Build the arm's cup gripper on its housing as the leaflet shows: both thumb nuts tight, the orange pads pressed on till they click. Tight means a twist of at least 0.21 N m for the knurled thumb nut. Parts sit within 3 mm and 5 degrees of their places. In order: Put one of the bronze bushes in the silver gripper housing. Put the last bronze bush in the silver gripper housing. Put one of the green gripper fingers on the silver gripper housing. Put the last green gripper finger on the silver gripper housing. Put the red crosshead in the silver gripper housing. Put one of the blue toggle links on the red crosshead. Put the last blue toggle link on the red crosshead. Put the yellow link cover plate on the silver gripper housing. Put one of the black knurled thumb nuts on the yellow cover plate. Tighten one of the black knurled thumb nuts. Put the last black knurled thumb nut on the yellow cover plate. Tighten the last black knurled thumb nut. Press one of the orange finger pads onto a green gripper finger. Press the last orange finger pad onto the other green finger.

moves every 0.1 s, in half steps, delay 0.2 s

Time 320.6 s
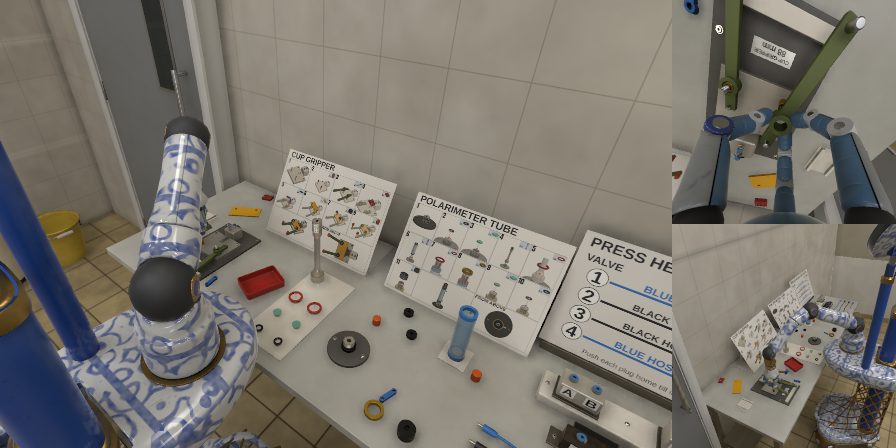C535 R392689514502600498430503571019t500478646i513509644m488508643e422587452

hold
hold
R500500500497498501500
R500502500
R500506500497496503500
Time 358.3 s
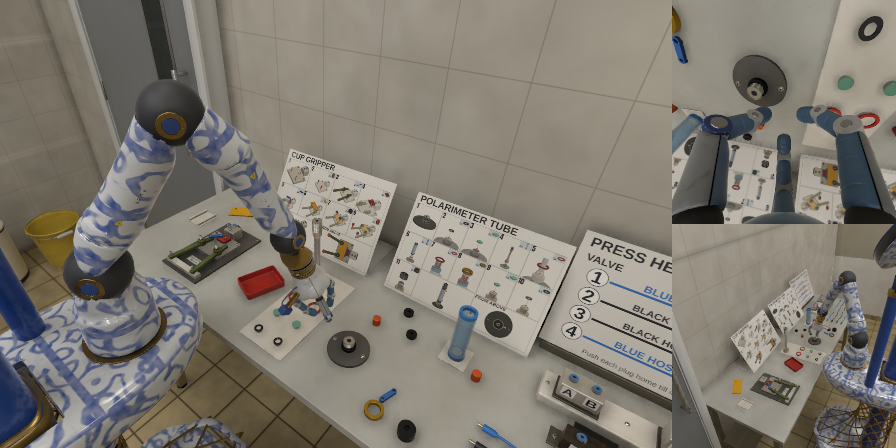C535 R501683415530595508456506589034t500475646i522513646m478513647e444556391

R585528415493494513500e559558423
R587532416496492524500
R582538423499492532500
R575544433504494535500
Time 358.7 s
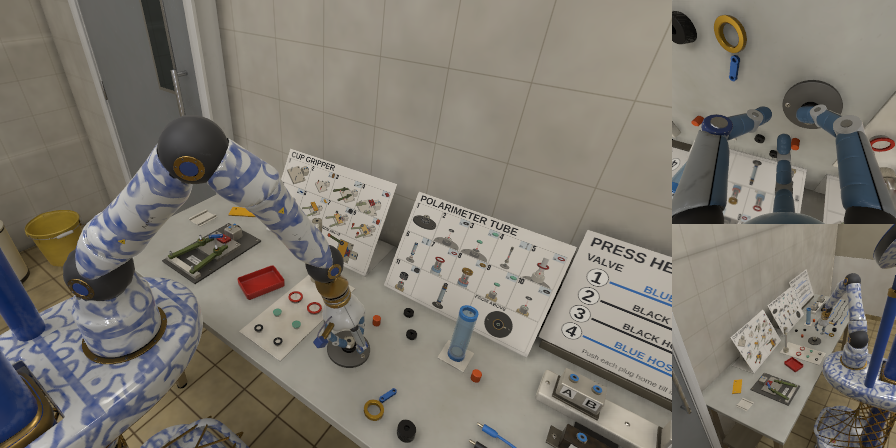C535 R520688396523597504451508587034t500475646i522513646m478513647e457568374

R556542450506494532500
R535534466503496522500
R519522483500498511500
R508510494
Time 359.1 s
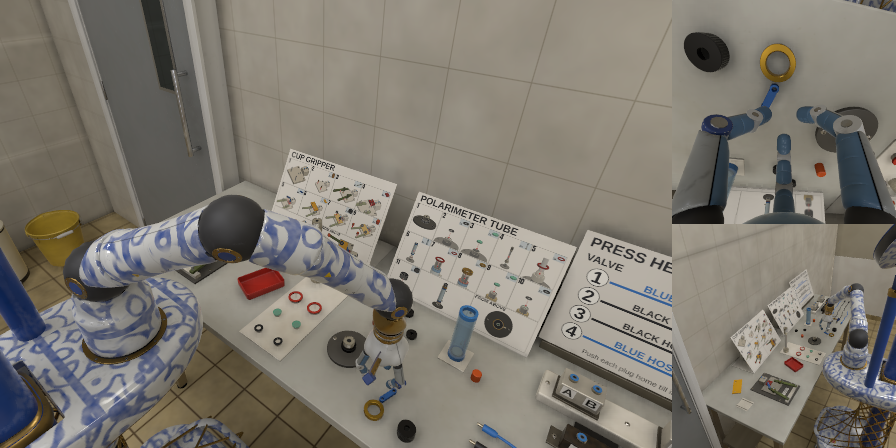C535 R533697382498600507446493584034t500475646i522513646m478513647e469591364

R501504498500500500500
R500500500
hold
hold
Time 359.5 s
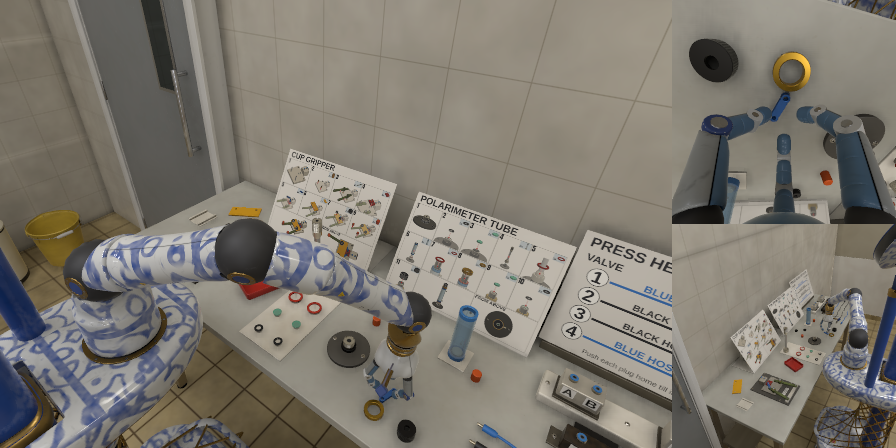C535 R534699381495600507446491584034t500475646i522513646m478513647e470594364

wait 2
R500502500
R500506500
R500514500500498500500
R500520500
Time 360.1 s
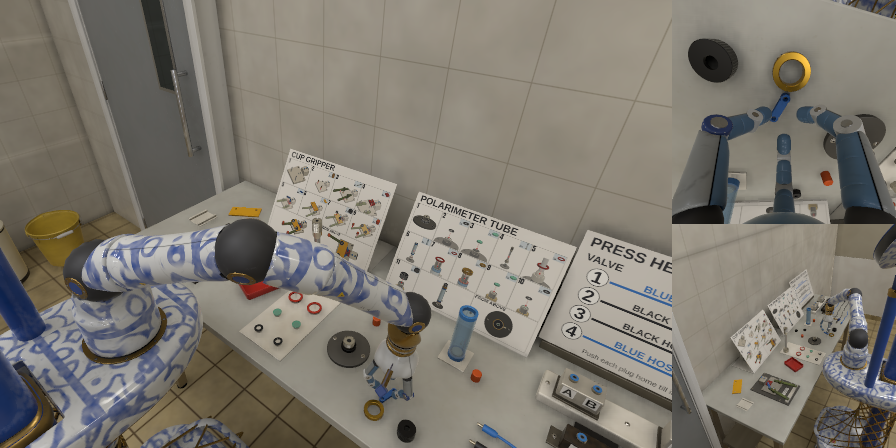C535 R535700381495600507446491584034t500475646i522513646m478513647e470594364

R498522499500498500500
R498522499
R500516500
R499510502
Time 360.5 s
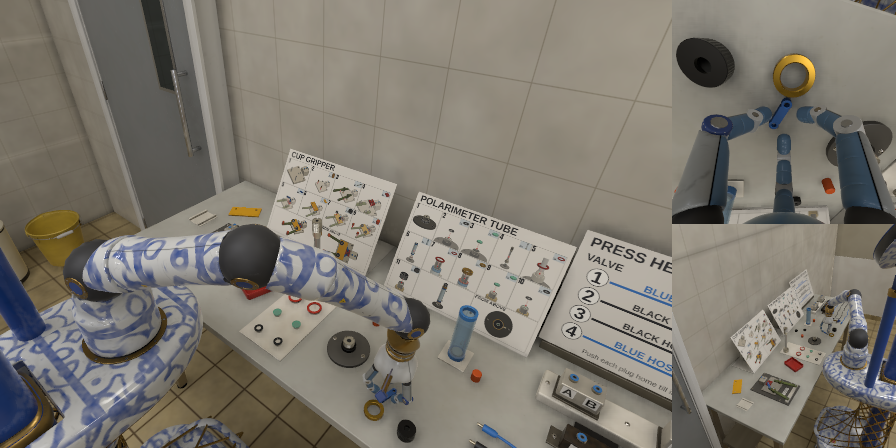C535 R534704381495600507445491583034t500475646i522513646m478513647e471596364

hold
hold
R500502500t500502500i498499500m503498500
Rt500508500i493496500m508496500
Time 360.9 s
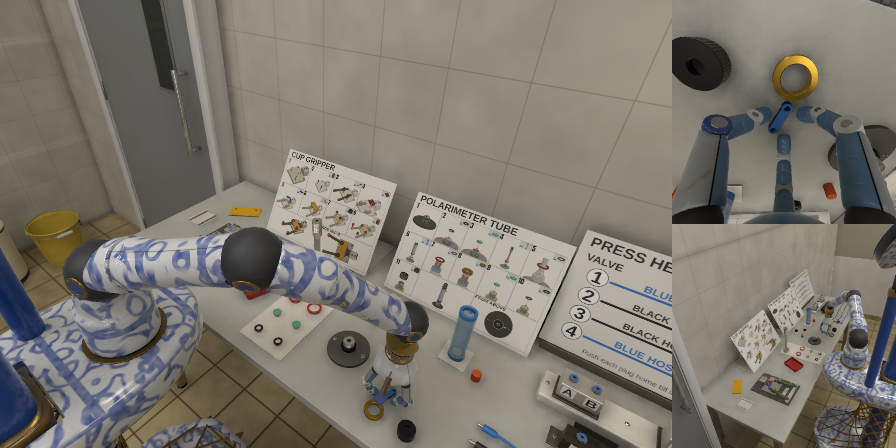C535 R534706381495600507445491583034t500475646i522513646m478513647e471597364

R500504500t500511500i490494500m511494499
R499504502t500511500i490494500m510494499
R499504502t500504501i496497500m505497500
Rt500501500m501499500
Rt500504498i495496497m505496497
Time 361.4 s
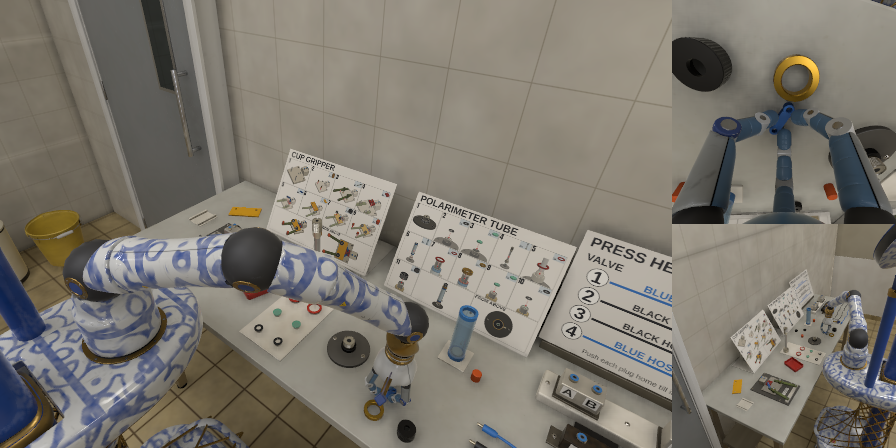C535 R535706381495600507445492583015t500485647i513509647m487508647e472597364

Rt500507496i491494494m509493494
Rt500510495i488492493m512492493
hold
Rt500510495
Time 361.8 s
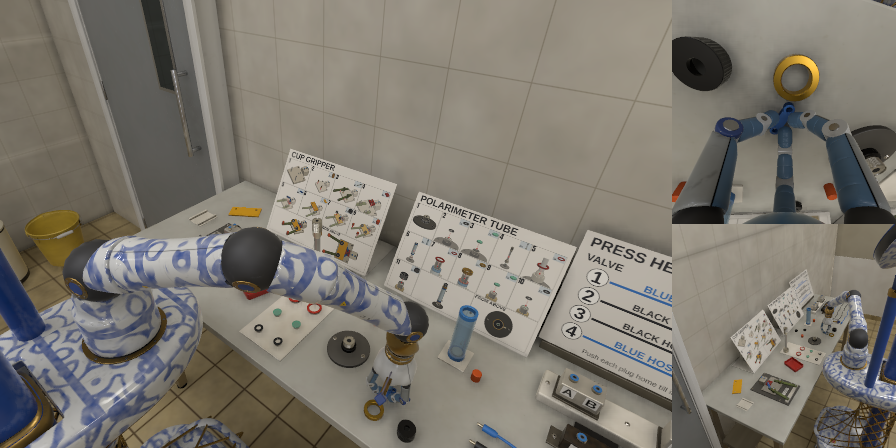C535 R535706381495600507445492583009t500485646i509507645m491507645e472598364

R497498501m505493496
R497490503499502497500i495493496
R486474514500508489500
R475458529498514480500i494493496m506493496
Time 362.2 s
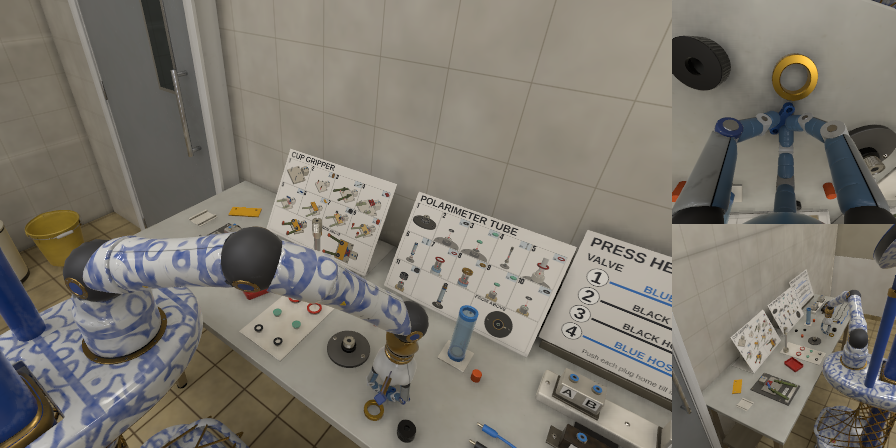C535 R534705381496600507445492583006t500486645i506507644m494507644e471596364

R456448548497524471500
R441444566498532463500
R430444577504536465500t500505499i498495498m502495498
R424450583509538474500t500504499i499496498m501496498
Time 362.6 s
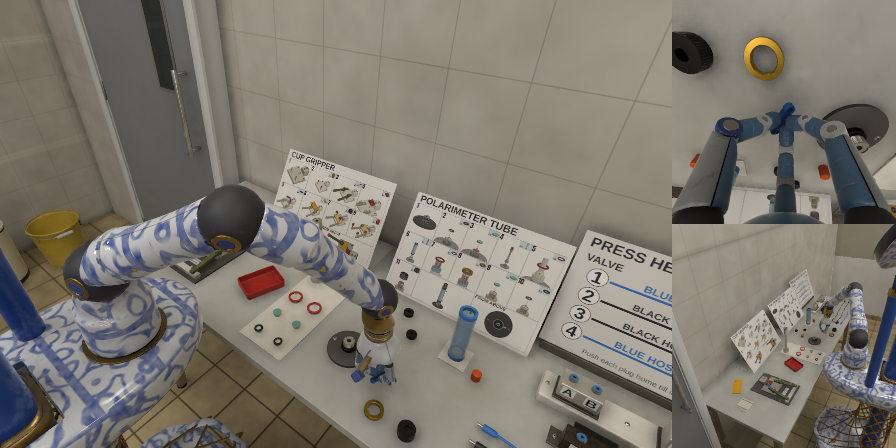C535 R528697389514599505456502590006t500487645i506507645m494507645e465582368

R423456585514538486500
R423460587517536495500
R420468588518536504500
R418474588518536509500
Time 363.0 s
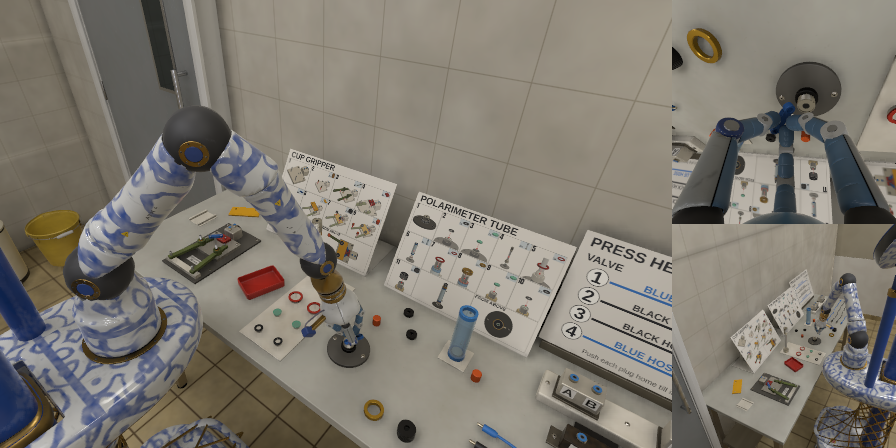C535 R512686407532594506483500598007t500487646i507508645m493507645e450561389

R418478588519534511500
R414484586519534513500
R413490586519534513500
R412496588519534513500
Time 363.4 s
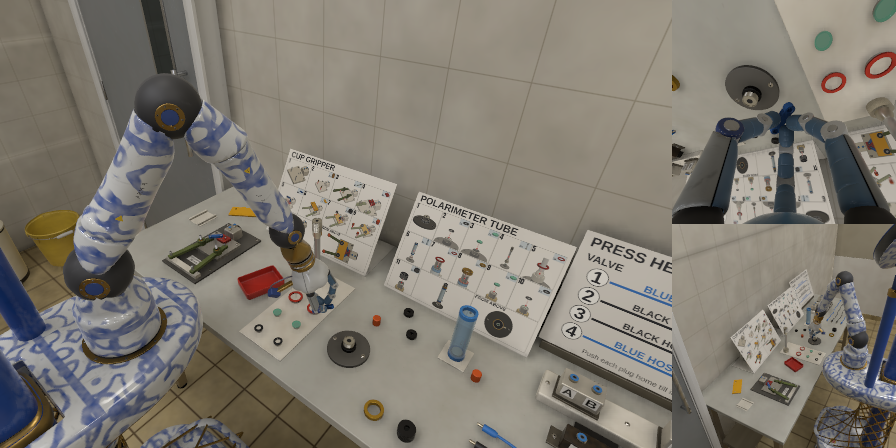C535 R495680426530595511509485598007t500487646i507508644m493507645e438553401

R413498586518534515500
R411500585518534515500
R413502586517534517500
R413506586516534516500
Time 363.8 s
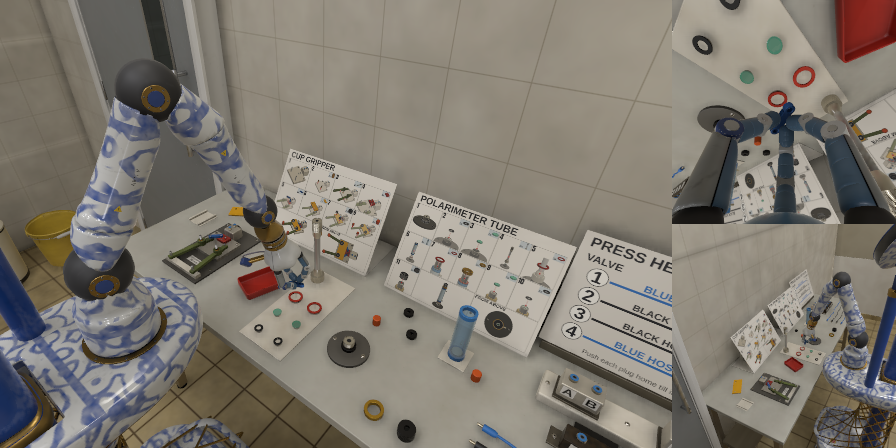C535 R475679445525595517536474590007t500487646i507508644m493507645e427549409

R414508586516534516500
R414508588516534516500
R416506589515534518500
R417508592515534518500
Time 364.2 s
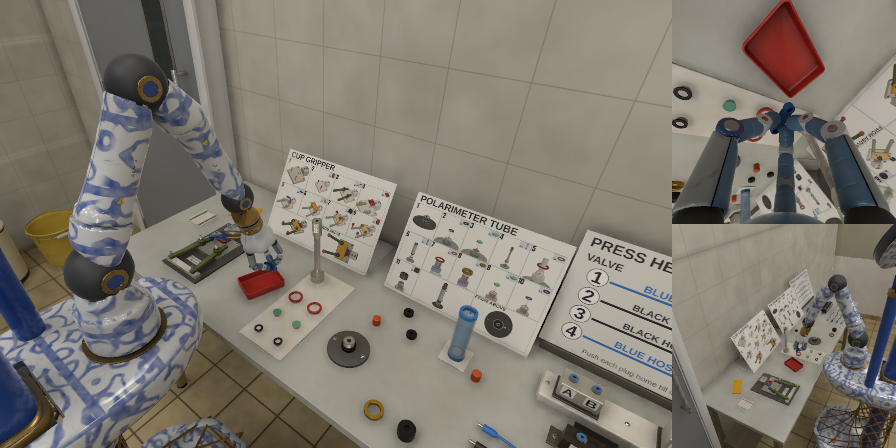C535 R454681466519595523564470571007t500487646i507508644m493507645e417550421

R419510592513536517500
R419510592509536516500
R421510591505536510500
R423512592499536502500
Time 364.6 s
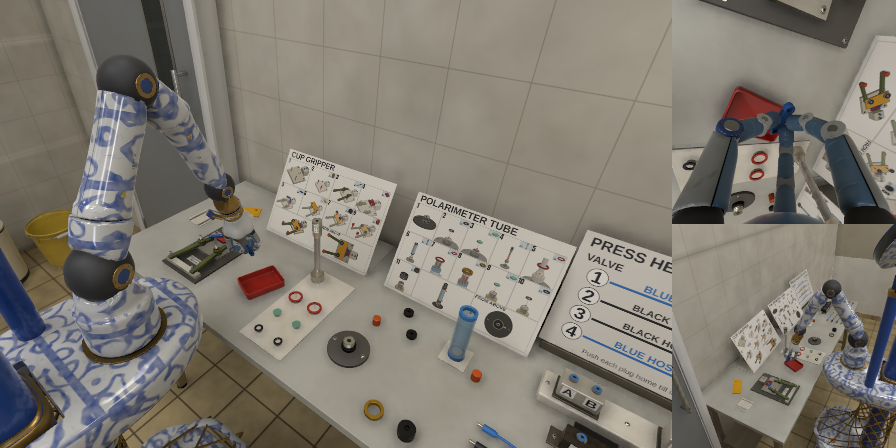C535 R436683485514595527584475549007t500487646i507508644m493507645e406553432

R423518592492538493500
R423522592486540485500e336590567
R434526579486534480500
R451532561488526479500
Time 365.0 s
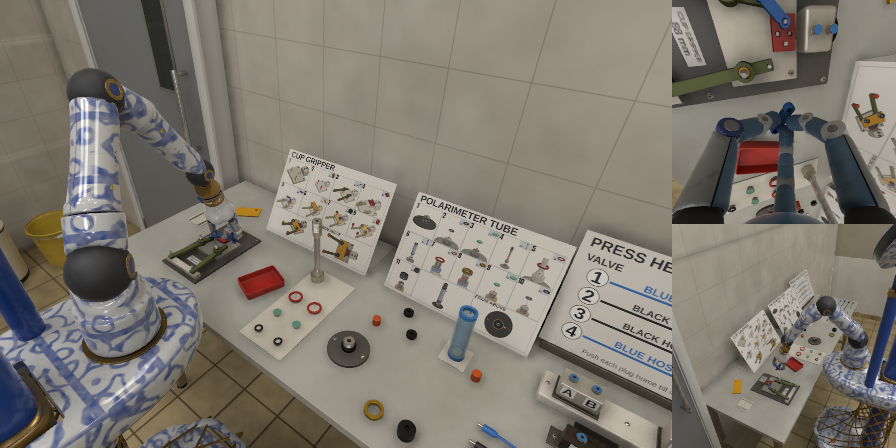C535 R422686502520596518593475528007t500487646i507508645m493507645e386562444

R470532536493516485500
R486528516496508492500
R496518505501504498500
hold
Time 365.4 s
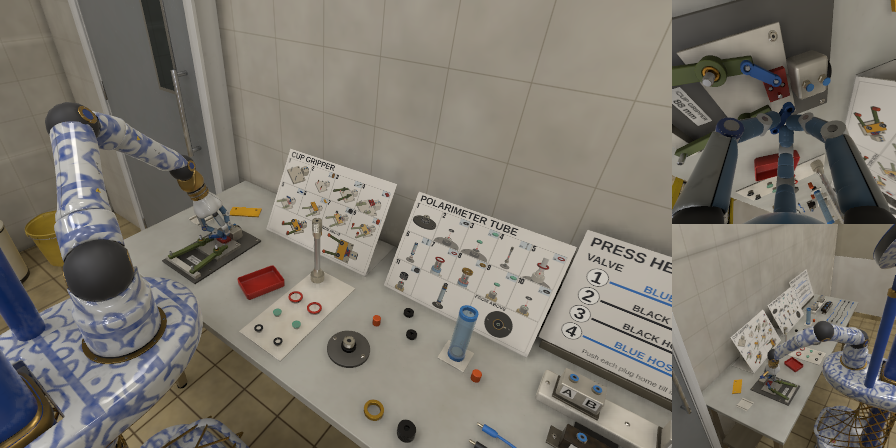C535 R412692513534594505593466514007t500487646i507508645m493507645e363581453

R501502498
hold
hold
hold
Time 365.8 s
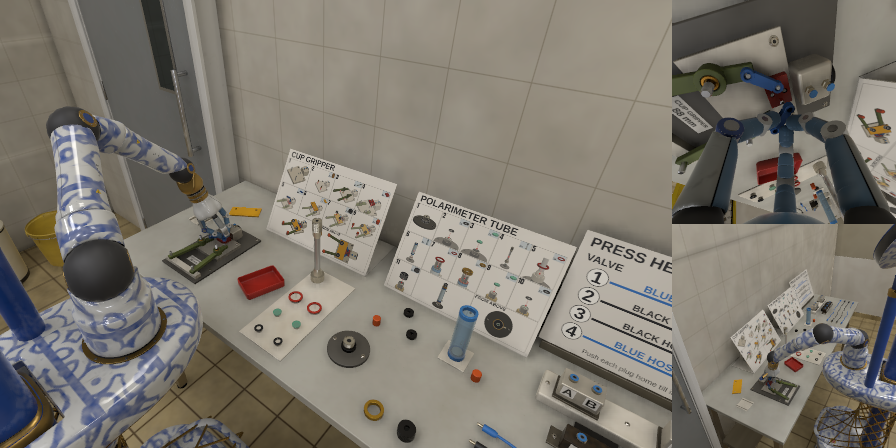C535 R412694513534594505593465513007t500487646i507508645m493507645e362584454

hold
R501502498500498500500
hold
R501506496499498502500
R499508496499496502500
R499512496
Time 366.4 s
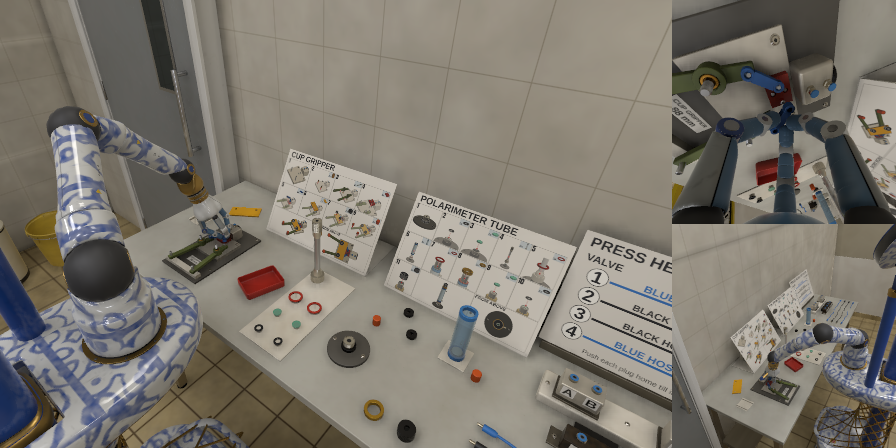C535 R412694513534594506593465514007t500487646i507508645m493507645e362584454

R499512497
R501512498
R501510498
hold
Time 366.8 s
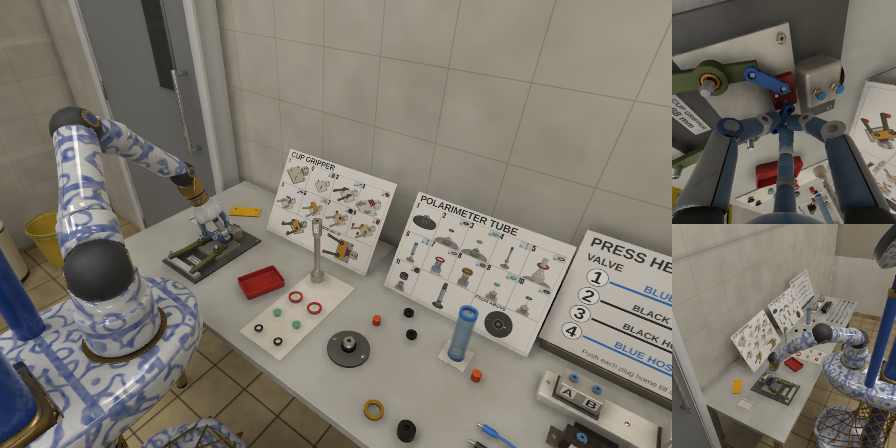C535 R412697512533594506593466516007t500487646i507508645m493507645e362584455

R502504501
hold
hold
R500504500t500504499i499496499
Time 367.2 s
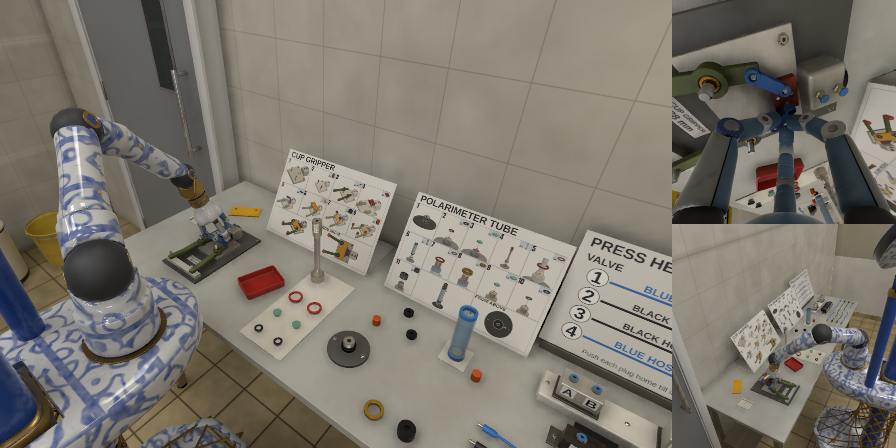C535 R412698512533594506593466516007t500487646i507508644m493508645e362585455

R500504500t500501499i501498500m499497500
Rt500497500i506501501m493500501
Rt500494500i510503502m490502502
Rt500493501i510503502m489503502
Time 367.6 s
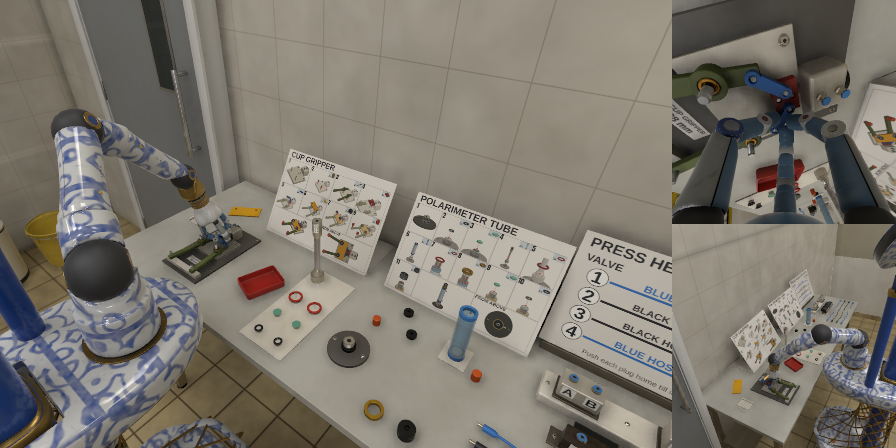C535 R412699512533594506593466516007t500486646i508507645m493508645e362585455

Ri508503502m490503502
R500498500t500498500i503501500m494502501
R498494499i501500500m498500500
R496486499m501500500
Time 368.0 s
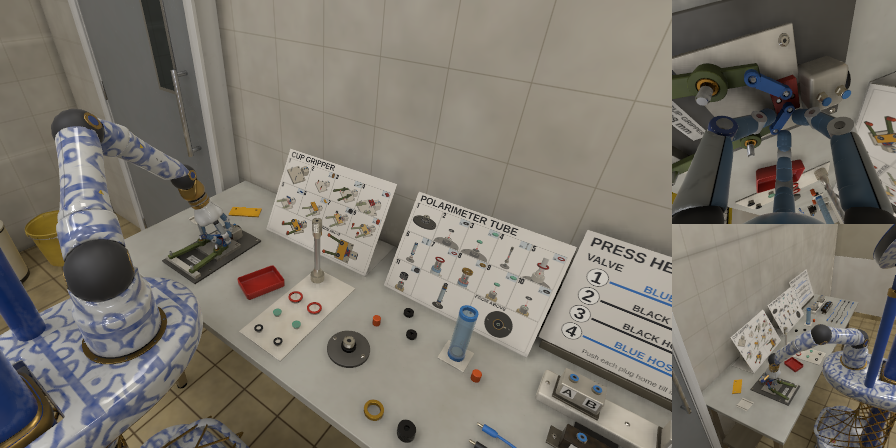C535 R412699512533594506593466516026t500479647i518510647m482510647e362586455

R492476497
R488466498501502503500
R487456502508510507500
R487448506515520512500
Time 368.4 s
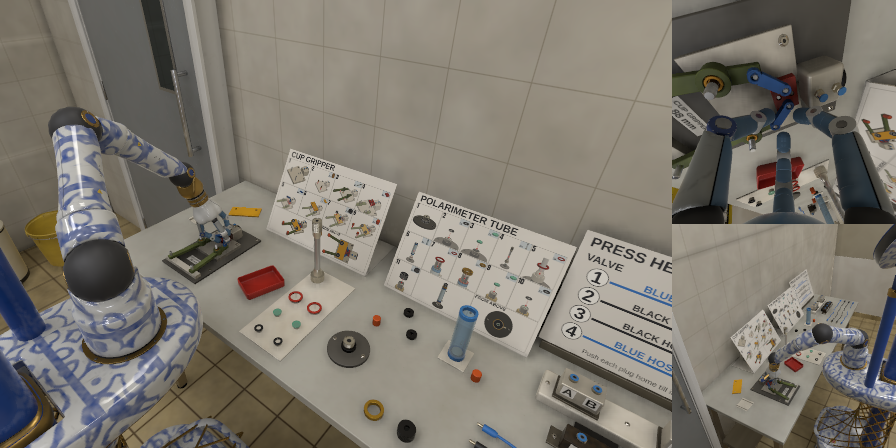C535 R411695512533594506593466515026t500479646i518510646m481511647e362582453

R491446514523534519500
R495448521529546525500
R501454532533554533500
R505462540532556535500
